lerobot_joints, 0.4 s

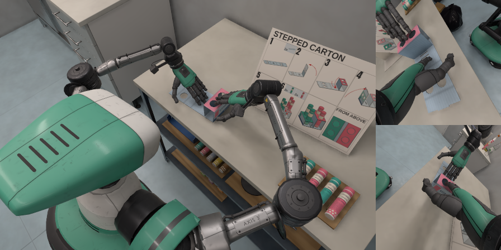R joints 108 37 -88 86 -69 70 141, 564 -65 71, 0 -11 -99, 9 99 -11, 64, tips 90 72 72, 27 144 96, 5 158 96, -18 145 98, -39 124 84. L joints 95 50 -77 85 100 -82 -54, 568 223 17, 0 27 -96, -6 96 27, 63, tips 90 -72 73, 26 -143 97, 5 -157 98, -18 -147 96, -39 -125 83. Torso joints 146. Base. Camera 59 -368 878, 37 44 -82, 65 -75 -10
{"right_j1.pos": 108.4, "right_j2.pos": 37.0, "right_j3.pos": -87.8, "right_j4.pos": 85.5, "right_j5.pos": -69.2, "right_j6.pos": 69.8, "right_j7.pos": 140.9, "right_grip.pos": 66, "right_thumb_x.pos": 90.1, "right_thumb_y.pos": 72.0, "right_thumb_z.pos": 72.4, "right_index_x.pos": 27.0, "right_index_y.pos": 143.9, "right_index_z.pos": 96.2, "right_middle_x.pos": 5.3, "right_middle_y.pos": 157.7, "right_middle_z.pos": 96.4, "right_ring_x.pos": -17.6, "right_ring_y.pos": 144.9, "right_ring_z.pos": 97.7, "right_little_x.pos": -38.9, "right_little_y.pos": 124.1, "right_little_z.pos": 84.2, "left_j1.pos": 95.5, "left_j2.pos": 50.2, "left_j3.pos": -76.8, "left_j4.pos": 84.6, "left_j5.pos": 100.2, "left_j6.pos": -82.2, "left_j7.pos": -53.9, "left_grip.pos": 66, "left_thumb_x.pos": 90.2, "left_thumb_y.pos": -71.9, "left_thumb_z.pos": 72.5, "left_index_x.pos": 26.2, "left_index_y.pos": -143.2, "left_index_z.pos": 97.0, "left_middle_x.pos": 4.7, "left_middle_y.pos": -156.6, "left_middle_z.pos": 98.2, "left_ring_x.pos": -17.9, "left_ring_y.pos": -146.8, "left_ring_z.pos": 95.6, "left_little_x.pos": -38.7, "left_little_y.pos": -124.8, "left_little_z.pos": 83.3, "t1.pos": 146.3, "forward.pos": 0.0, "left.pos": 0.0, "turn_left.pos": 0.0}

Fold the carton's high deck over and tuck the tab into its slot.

{"right_j1.pos": 108.6, "right_j2.pos": 35.2, "right_j3.pos": -88.5, "right_j4.pos": 84.1, "right_j5.pos": -69.7, "right_j6.pos": 70.8, "right_j7.pos": 141.1, "right_grip.pos": 49, "right_thumb_x.pos": 90.5, "right_thumb_y.pos": 71.8, "right_thumb_z.pos": 72.4, "right_index_x.pos": 26.9, "right_index_y.pos": 143.9, "right_index_z.pos": 96.3, "right_middle_x.pos": 3.4, "right_middle_y.pos": 141.2, "right_middle_z.pos": 113.2, "right_ring_x.pos": -17.7, "right_ring_y.pos": 144.1, "right_ring_z.pos": 97.8, "right_little_x.pos": -38.8, "right_little_y.pos": 124.6, "right_little_z.pos": 83.2, "left_j1.pos": 96.0, "left_j2.pos": 48.6, "left_j3.pos": -78.4, "left_j4.pos": 83.6, "left_j5.pos": 97.9, "left_j6.pos": -83.7, "left_j7.pos": -52.9, "left_grip.pos": 50, "left_thumb_x.pos": 90.2, "left_thumb_y.pos": -72.0, "left_thumb_z.pos": 72.5, "left_index_x.pos": 26.3, "left_index_y.pos": -143.2, "left_index_z.pos": 97.1, "left_middle_x.pos": 4.1, "left_middle_y.pos": -143.6, "left_middle_z.pos": 112.2, "left_ring_x.pos": -18.3, "left_ring_y.pos": -146.9, "left_ring_z.pos": 95.0, "left_little_x.pos": -38.7, "left_little_y.pos": -124.9, "left_little_z.pos": 83.4, "t1.pos": 145.5, "forward.pos": 0.1, "left.pos": 0.0, "turn_left.pos": 0.0}
